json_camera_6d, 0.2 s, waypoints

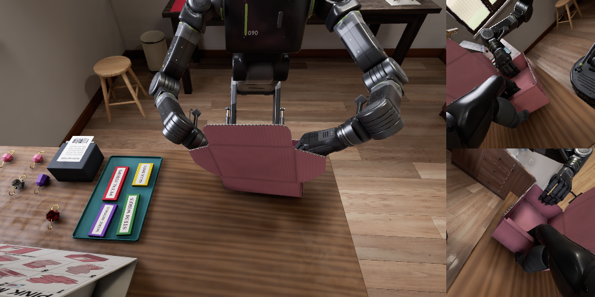R 20 64 830, 23 69 69, 95 -2 -30, 4, tips 17 44 121, 22 63 126, 4 63 125, -12 62 121, -28 60 109. L 246 32 732, -2 66 75, 97 19 -14, 24, tips 15 -30 124, 21 -69 126, 4 -70 126, -12 -71 122, -27 -74 109. Base. Camera 1454, -4 -67 -74
{"right": {"position": [0.020, 0.064, 0.830], "rotation": [0.193, -0.726, 0.660, 0.953, -0.021, -0.302], "gripper": 0.004, "thumb": [0.017, 0.044, 0.121], "index": [0.022, 0.063, 0.126], "middle": [0.004, 0.063, 0.125], "ring": [-0.012, 0.062, 0.121], "little": [-0.028, 0.060, 0.109]}, "left": {"position": [0.246, 0.032, 0.732], "rotation": [0.236, -0.729, 0.642, 0.971, 0.194, -0.137], "gripper": 0.024, "thumb": [0.015, -0.030, 0.124], "index": [0.021, -0.069, 0.126], "middle": [0.004, -0.070, 0.126], "ring": [-0.012, -0.071, 0.122], "little": [-0.027, -0.074, 0.109]}, "base": [0.000, 0.000, 0.000]}

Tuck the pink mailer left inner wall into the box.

{"right": {"position": [0.022, 0.067, 0.833], "rotation": [0.236, -0.726, 0.646, 0.959, 0.065, -0.277], "gripper": 0.000, "thumb": [0.018, 0.059, 0.113], "index": [0.021, 0.048, 0.121], "middle": [0.004, 0.054, 0.122], "ring": [-0.012, 0.060, 0.120], "little": [-0.027, 0.058, 0.109]}, "left": {"position": [0.246, 0.033, 0.730], "rotation": [0.224, -0.724, 0.653, 0.974, 0.190, -0.124], "gripper": 0.001, "thumb": [0.017, -0.045, 0.119], "index": [0.020, -0.058, 0.123], "middle": [0.004, -0.063, 0.124], "ring": [-0.013, -0.068, 0.121], "little": [-0.028, -0.071, 0.109]}, "base": [0.000, 0.001, 0.000]}
